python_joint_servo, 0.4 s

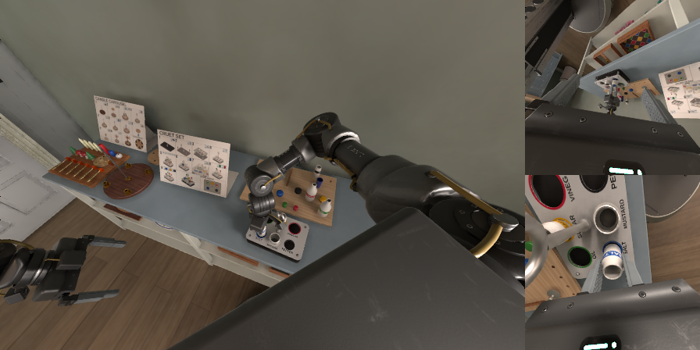R joints 74 23 -115 108 -64 -23 132, 398 -170 113, 1 0 -100, -65 76 0, 34. L joints 102 63 -119 126 -43 14 55, 389 249 319, -7 -57 -82, 99 -13 0, 110. Torso joints 894. Base. Camera 119 -35 815, 58 -29 -76, -45 -89 0
right.servo_j([1.299, 0.402, -2.013, 1.885, -1.111, -0.409, 2.305])
right.gripper.move(0.034)
left.servo_j([1.772, 1.101, -2.076, 2.201, -0.755, 0.249, 0.962])
left.gripper.move(0.110)
torso.move(0.894)
base.move(0.000, 0.000, 0.000)

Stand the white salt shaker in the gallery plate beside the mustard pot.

right.servo_j([1.235, 0.390, -2.024, 1.795, -1.057, -0.432, 2.225])
right.gripper.move(0.000)
